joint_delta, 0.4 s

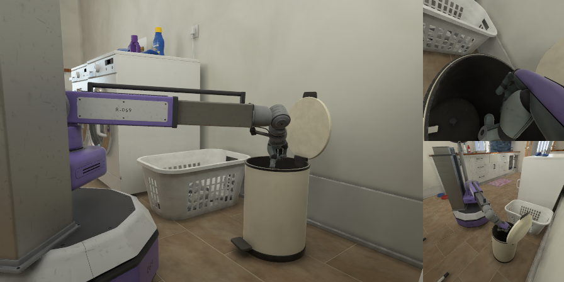R joints 73 87 222 35 -75 -75, 371 -664 328, 0 -1 -100, 100 -7 0, 23, tips 17 19 106, 16 78 105, 6 36 86, -9 31 77, -18 32 69. Torso joints 61. Camera -727 -575 582, 98 13 -14, 14 -99 1

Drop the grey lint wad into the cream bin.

R503539474489483547517t499486514i499511515m500500500r500500501l500500501
